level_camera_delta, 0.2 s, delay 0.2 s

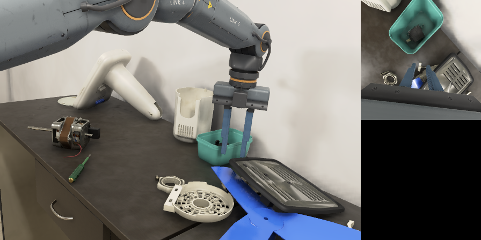R 161 334 808, 0 100 0, 97 0 -24, 36. Camera 413, 3 31 95, 100 -8 0

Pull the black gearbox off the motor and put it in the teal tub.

R498523500500501500487
